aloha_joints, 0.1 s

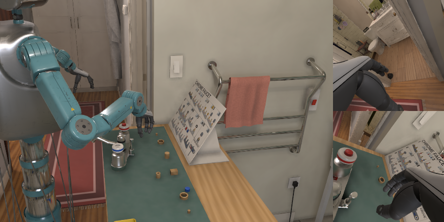R joints 7 46 -16 113 46 -62 1, 422 -279 136, 1 1 -100, 89 45 2, 33, tips 15 23 125, 24 71 126, 6 71 126. L joints 49 79 -80 131 23 -62 83, 371 335 162, 0 0 -100, -98 -20 0, 96, tips 15 12 123, 21 -106 124, 4 -106 125. Torso joints 482. Base. Camera -210 -1383 780, 52 76 -39, 83 -55 2
[0.850, 1.371, -1.389, 2.279, 0.402, -1.081, 1.449, 1.00, 0.015, 0.012, 0.123, 0.021, -0.106, 0.124, 0.004, -0.106, 0.125, 0.118, 0.802, -0.274, 1.974, 0.805, -1.080, 0.017, 0.34, 0.015, 0.023, 0.125, 0.024, 0.071, 0.126, 0.006, 0.071, 0.126, 0.482, 0.000, 0.000, 0.000]

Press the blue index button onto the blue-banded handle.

[0.850, 1.371, -1.389, 2.278, 0.402, -1.081, 1.449, 1.00, 0.015, 0.012, 0.123, 0.021, -0.106, 0.124, 0.004, -0.106, 0.125, 0.051, 0.857, -0.190, 1.902, 0.835, -1.013, 0.025, 0.34, 0.015, 0.023, 0.125, 0.024, 0.071, 0.126, 0.006, 0.071, 0.126, 0.482, 0.000, 0.000, 0.000]
